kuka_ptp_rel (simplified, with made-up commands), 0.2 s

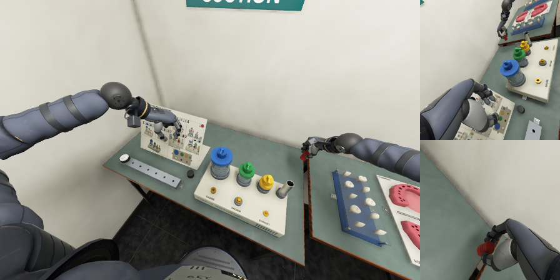R joints 89 56 -115 81 67 -32 41, 637 -374 921, 1 -1 -100, 100 4 1, 21, tips 15 27 125, 24 63 125, 6 64 125, -10 42 57, -22 41 52. L joints 81 72 -77 117 93 -58 -6, 480 241 1081, 0 0 -100, -64 76 0, 26, tips 15 -26 124, 24 -67 125, 6 -67 126, -10 -40 66, -21 -39 60. Torso joints 761. Base. Camera 129 15 1472, 67 13 -73, 19 -98 0

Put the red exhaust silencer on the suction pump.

R: PTP_REL {A1 3.20, A2 2.59, A3 -0.80, A4 2.73, A5 10.49, A6 0.72, A7 -15.51}
R: GRIP(6.5)
R: SET_thumb({thumb_x 0.5, thumb_y 1.3, thumb_z -0.9})
R: SET_index({index_x -0.4, index_y -1.4, index_z -0.8})
R: SET_ring({ring_x -0.9, ring_y 0.9, ring_z -0.8})
L: PTP_REL {A1 -0.18, A2 0.02, A3 -0.11, A4 0.04, A5 -0.17, A6 0.22, A7 -0.01}
L: GRIP(26.0)
SET_torso({t1 1.7})
